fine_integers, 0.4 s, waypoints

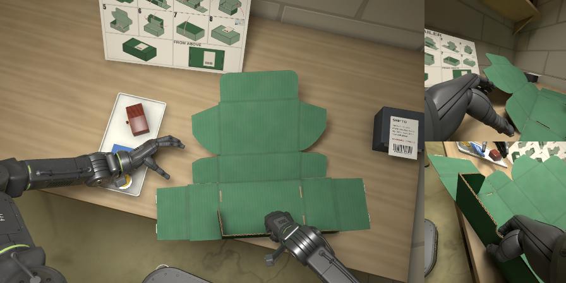R 386 -133 850, -19 -8 -98, 71 68 -19, 0, tips 15 32 103, 16 42 104, 3 38 102, -10 37 100, -23 40 91. L 461 178 902, 11 -83 -54, -95 7 -31, 78, tips 13 6 105, 18 -85 105, 3 -85 105, -10 -85 102, -23 -84 88. Base. Camera 194 -38 2043, 30 12 -95, 37 -93 0
38599,-13319,85031,-11881,-27446,2214,0,1546,3151,10310,1632,4183,10375,252,3840,10226,-958,3701,10039,-2309,3961,9104,46087,17805,90165,14797,-18869,11315,7765,1263,567,10469,1799,-8464,10498,325,-8451,10527,-1049,-8468,10235,-2344,-8442,8772,0,0,0

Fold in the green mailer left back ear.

38469,-13352,84104,-11869,-27489,2268,0,1772,6099,8644,1655,2676,9591,370,3407,9981,-933,3783,10021,-2253,3925,9103,49484,15972,86499,14778,-18915,11251,7803,1266,567,10498,1804,-8466,10497,329,-8466,10526,-1045,-8483,10232,-2344,-8459,8789,-10,30,-7
